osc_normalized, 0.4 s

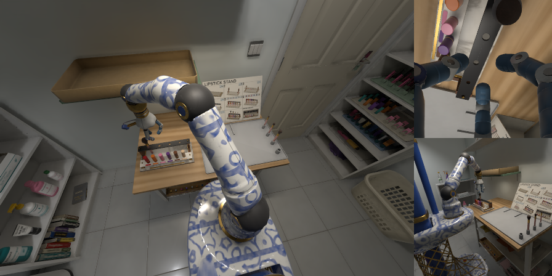R 505 324 200, 1 -1 -100, 98 -18 2, 34, tips 0 -26 146, 21 12 146, -21 12 146. Base. Head -11 54. Camera 12 137 771, 58 -12 -80, -20 -98 0

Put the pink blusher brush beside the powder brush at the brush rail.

[-0.059, -0.586, -0.004, 0.000, 0.000, 0.000, 0.51, 0.000, -0.017, 0.012, 0.037, 0.024, 0.015, -0.040, 0.024, 0.015, 0.000, 0.000, 0.000, 0.000, 0.000]
